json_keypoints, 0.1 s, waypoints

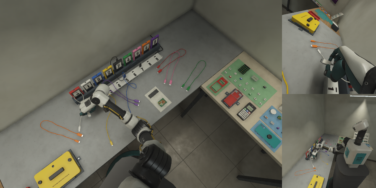R 493 -222 82, 11 17 -98, 45 87 20, 5, tips 19 32 107, 18 60 108, 7 45 63, -10 42 56, -22 41 51. Base. Camera 51 -161 1143, 21 -32 -93, -83 -56 1
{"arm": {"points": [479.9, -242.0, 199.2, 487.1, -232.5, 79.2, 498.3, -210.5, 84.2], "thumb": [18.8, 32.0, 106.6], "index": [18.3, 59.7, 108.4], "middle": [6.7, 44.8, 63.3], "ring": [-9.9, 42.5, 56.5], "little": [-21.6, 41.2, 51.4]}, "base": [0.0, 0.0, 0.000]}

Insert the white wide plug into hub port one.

{"arm": {"points": [485.7, -226.1, 200.7, 493.0, -215.2, 81.0, 502.0, -197.8, 84.8], "thumb": [18.7, 35.1, 104.6], "index": [19.2, 54.7, 106.2], "ring": [-10.0, 42.7, 56.4], "little": [-20.9, 40.4, 52.1]}, "base": [9.9, 23.7, -0.042]}
